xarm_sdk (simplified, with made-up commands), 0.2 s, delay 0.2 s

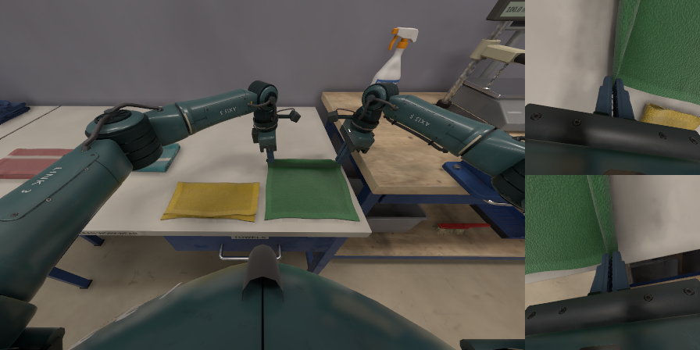R 555 -259 872, 2 15 -99, 100 -1 2, 3. L 560 -28 871, 2 -14 -99, -100 2 -2, 4. Base. Head 0 46. Camera 110 0 1252, 70 0 -72, 0 -100 0
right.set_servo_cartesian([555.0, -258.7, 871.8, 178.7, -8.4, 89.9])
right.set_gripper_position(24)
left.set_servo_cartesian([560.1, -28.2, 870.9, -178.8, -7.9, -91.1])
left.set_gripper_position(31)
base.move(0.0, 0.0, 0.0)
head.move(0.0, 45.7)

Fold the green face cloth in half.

right.set_servo_cartesian([506.3, -258.3, 893.2, 171.6, -8.4, 90.9])
right.set_gripper_position(0)
left.set_servo_cartesian([512.0, -26.0, 891.6, -171.7, -7.8, -92.1])
left.set_gripper_position(26)
base.move(0.0, -0.1, 0.0)
head.move(-0.1, 45.8)
